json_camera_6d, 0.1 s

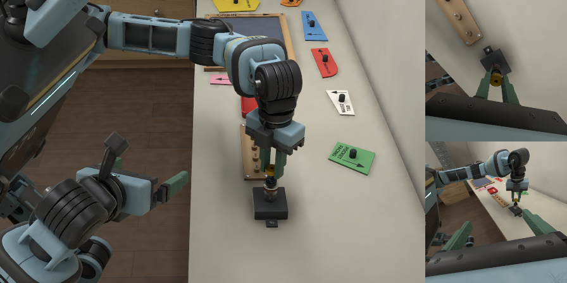R -104 49 978, 39 -22 90, 92 17 -35, 110. L 122 55 1242, 0 81 59, 74 39 -54, 24. Base. Camera 884, -1 -81 -59
{"right": {"position": [-0.104, 0.049, 0.978], "rotation": [0.074, -0.961, -0.265, 0.920, 0.168, -0.354], "gripper": 0.110}, "left": {"position": [0.122, 0.055, 1.242], "rotation": [0.667, -0.440, 0.601, 0.745, 0.390, -0.541], "gripper": 0.024}, "base": [0.000, 0.000, 0.000]}

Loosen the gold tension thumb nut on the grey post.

{"right": {"position": [-0.104, 0.049, 0.978], "rotation": [0.074, -0.962, -0.265, 0.920, 0.168, -0.354], "gripper": 0.110}, "left": {"position": [0.123, 0.053, 1.241], "rotation": [0.227, -0.574, 0.787, 0.974, 0.131, -0.186], "gripper": 0.000}, "base": [0.000, 0.000, 0.000]}
